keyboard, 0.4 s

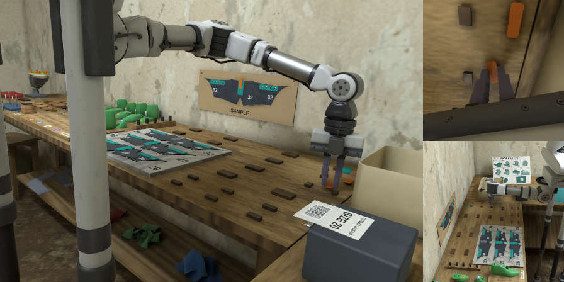R 302 257 694, 0 100 0, 92 0 -40, 15. Base. Camera 280, 1 24 97, 100 -6 0

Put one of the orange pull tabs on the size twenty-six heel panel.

> a45 r43 w41 e2 x7
